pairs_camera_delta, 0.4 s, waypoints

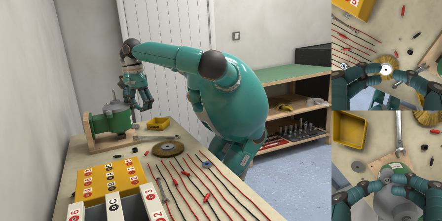R -174 -41 1199, 2 96 28, -10 28 -95, 13, tips 0 -15 130, 12 15 130, -12 14 130. L -94 -1 937, 11 95 29, -67 -14 73, 17, tips 0 18 130, 12 -17 131, -12 -16 131. Base. Camera 1282, -12 -95 -29

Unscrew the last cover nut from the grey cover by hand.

R: position x=+4 y=-1 z=+4 rotation rx=+1.3 ry=+50.9 rz=+14.7 grip=+1 thumb thumb_x=+0 thumb_y=+0 thumb_z=+0 index index_x=+0 index_y=+0 index_z=+0 middle middle_x=+0 middle_y=+0 middle_z=+0 | L: position x=+0 y=+0 z=+0 grip=-1 thumb thumb_x=+0 thumb_y=+0 thumb_z=+0 index index_x=+0 index_y=-1 index_z=+0 middle middle_x=+0 middle_y=+0 middle_z=+0
